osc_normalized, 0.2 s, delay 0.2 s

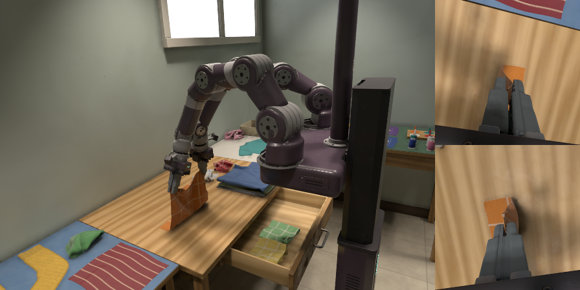R 503 -19 970, 15 -21 -97, -99 -2 -14, 2. L 505 181 969, 14 30 -94, 99 1 15, 8. Base. Camera -225 917 1485, 53 -78 -32, -84 -54 -7

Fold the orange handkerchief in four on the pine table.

[-0.120, 0.000, -0.075, 0.004, 0.050, 0.001, 1.00, -0.118, 0.002, -0.076, -0.012, 0.061, 0.002, 0.90, 0.000, 0.000, 0.000]
